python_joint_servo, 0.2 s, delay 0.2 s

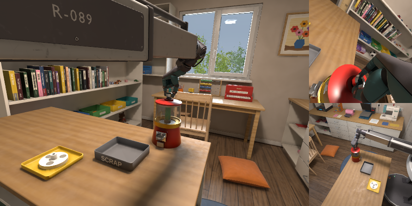R joints 15 92 268 36 -84 -80, 811 -85 246, 2 -1 -100, 44 90 0, 8, tips 15 27 122, 15 68 123, 7 33 70, -8 29 64, -17 31 57. Torso joints 701. Base. Camera 82 -237 380, 93 28 -24, 30 -95 4
arm.servo_j([0.257, 1.605, 0.268, 0.630, -1.468, -1.405])
arm.gripper.move(0.008)
arm.move_thumb(0.015, 0.027, 0.122)
arm.move_index(0.015, 0.068, 0.123)
arm.move_middle(0.007, 0.033, 0.070)
arm.move_ring(-0.008, 0.029, 0.064)
arm.move_little(-0.017, 0.031, 0.057)
torso.move(0.701)
base.move(0.000, 0.000, 0.000)

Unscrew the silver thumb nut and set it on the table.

arm.servo_j([0.236, 1.607, 0.219, 0.518, -1.206, -0.988])
arm.gripper.move(0.010)
arm.move_thumb(0.014, 0.027, 0.122)
arm.move_index(0.015, 0.071, 0.123)
arm.move_middle(0.007, 0.032, 0.071)
arm.move_ring(-0.007, 0.029, 0.064)
arm.move_little(-0.016, 0.031, 0.058)
